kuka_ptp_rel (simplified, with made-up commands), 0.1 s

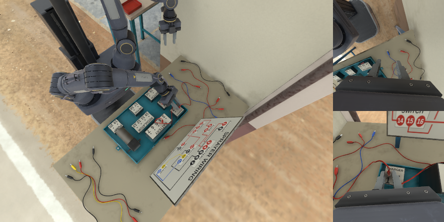R joints -36 62 16 92 -99 43 105, 505 181 63, 66 18 -73, 26 -96 0, 20. L joints 52 -23 6 120 0 66 -78, 231 387 219, 18 -10 -98, 50 87 0, 43. Torso joints 470. Base. Camera 689 -186 946, -22 31 -93, 73 68 5

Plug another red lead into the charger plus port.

R: GRIP(25.1)
L: PTP_REL {A1 0.01, A2 0.12, A3 -0.02, A4 -0.04, A5 -0.02, A6 -0.07, A7 -0.01}
L: GRIP(26.1)
